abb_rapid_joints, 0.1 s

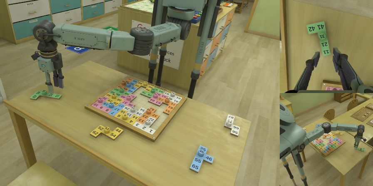R joints 8 94 87 60 88 95 22, 738 -406 58, -1 0 -100, -100 1 1, 40. Torso joints 550. Base. Camera 1390 178 603, -79 -24 -56, -34 94 8
MoveAbsJ [8.1,93.9,87.1,60.4,87.6,94.9,22.1], vmax, fine, tool0;
g_MoveTo 39.8;
Set_torso [549.9];
Set_base [0.0,0.0,0.0];

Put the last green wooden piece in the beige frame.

MoveAbsJ [15.2,94.1,88.0,50.1,88.1,94.2,8.4], vmax, fine, tool0;
Set_base [0.0,0.1,0.0];
